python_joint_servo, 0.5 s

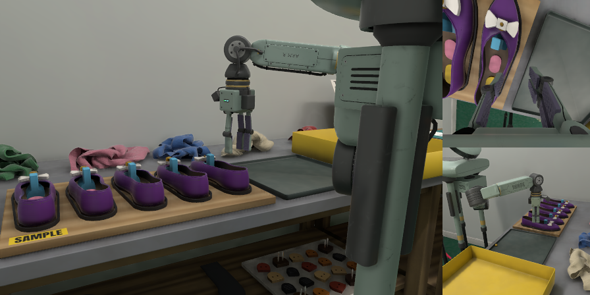R joints 60 112 -75 109 -65 96 34, 662 -4 942, 1 0 -100, 32 -95 0, 49. Torso joints 572. Base. Camera -140 474 1131, 86 -46 -21, -47 -88 1
arm.servo_j([1.049, 1.960, -1.312, 1.898, -1.126, 1.669, 0.600])
arm.gripper.move(0.049)
torso.move(0.572)
base.move(0.000, 0.000, 0.000)

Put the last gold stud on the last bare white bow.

arm.servo_j([1.375, 1.861, -1.238, 2.036, -1.163, 1.725, 0.418])
